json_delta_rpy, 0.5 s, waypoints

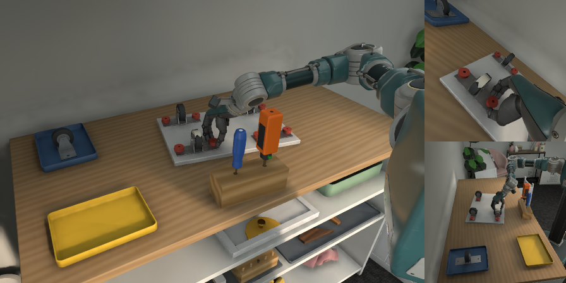R 523 -329 40, 5 8 -100, 85 -53 0, 27, tips 17 27 124, 24 69 125, 6 69 125, -10 40 61, -22 40 55. Base. Camera 232 443 557, 30 -79 -54, -93 -37 3

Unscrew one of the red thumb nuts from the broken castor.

{"arm": {"position": {"x": 3.6, "y": 1.9, "z": 0.4}, "rotation": {"roll": -0.3, "pitch": -0.2, "yaw": -63.0}, "grip": 0.26, "thumb": {"thumb_x": -1.5, "thumb_y": 3.6, "thumb_z": 0.1}, "index": {"index_x": -0.5, "index_y": -2.3, "index_z": -0.1}, "middle": {"middle_x": 0.0, "middle_y": -2.4, "middle_z": 0.0}, "ring": {"ring_x": 0.0, "ring_y": 0.0, "ring_z": 4.5}, "little": {"little_x": 1.0, "little_y": -1.0, "little_z": 4.0}}, "base": {"forward": 0.1, "left": 0.0, "turn_left": 0.1}}
